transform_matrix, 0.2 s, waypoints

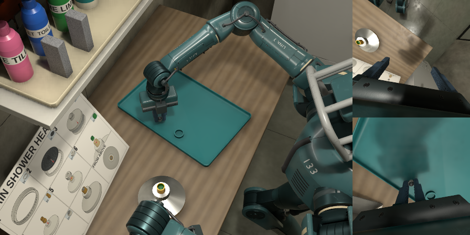R 534 -206 31, 0 0 -100, -94 -35 0, 15. L 471 332 261, 0 0 -100, 0 100 0, 110. Base. Camera 382 638 1221, 7 -58 -81, -99 -10 -1
right matrix: 0.350 -0.937 0.000 0.534 -0.937 -0.350 0.004 -0.206 -0.004 -0.001 -1.000 0.031; gripper: 0.015
left matrix: -1.000 -0.001 0.000 0.471 -0.001 1.000 0.000 0.332 0.000 0.000 -1.000 0.261; gripper: 0.110
base: 0.000 0.000 0.000

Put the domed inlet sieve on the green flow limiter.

right matrix: 0.347 -0.938 0.000 0.531 -0.938 -0.347 0.004 -0.182 -0.003 -0.001 -1.000 0.062; gripper: 0.000
